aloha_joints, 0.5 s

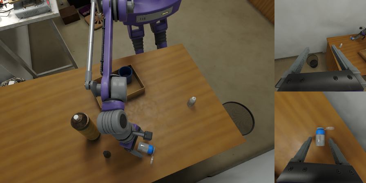R joints 19 71 93 26 75 107, 719 -348 36, 26 31 -91, 76 -65 0, 60. L joints 36 -41 86 62 48 112, 349 257 401, 87 -14 -47, -12 -99 6, 80. Torso joints 290. Camera 820 -400 733, -43 15 -89, 35 94 -1
[0.632, -0.714, 1.502, 1.083, 0.840, 1.955, 1.00, 0.336, 1.240, 1.630, 0.447, 1.310, 1.862, 0.76, 0.290]

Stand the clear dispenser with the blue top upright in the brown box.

[0.631, -0.714, 1.502, 1.083, 0.839, 1.955, 1.00, 0.326, 1.287, 1.635, 0.444, 1.305, 1.872, 0.76, 0.290]
